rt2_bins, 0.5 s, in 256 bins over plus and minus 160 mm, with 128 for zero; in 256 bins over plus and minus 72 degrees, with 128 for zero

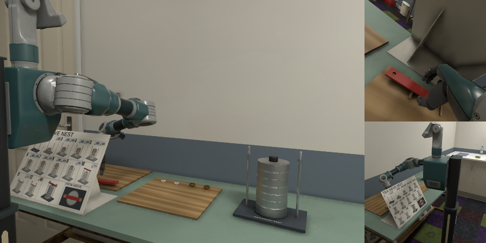R 432 9 54, -1 -5 -100, -99 15 0, 42, tips 15 18 124, 23 75 125, 6 75 125, -10 40 66, -21 39 60. Base. Camera -577 -657 416, 96 25 -10, 25 -97 2

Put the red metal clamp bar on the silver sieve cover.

0 128 125 106 126 128 128 143 128 128 128 128 128 128 128 128 128 128 128 128 128 128 128 128 128 128
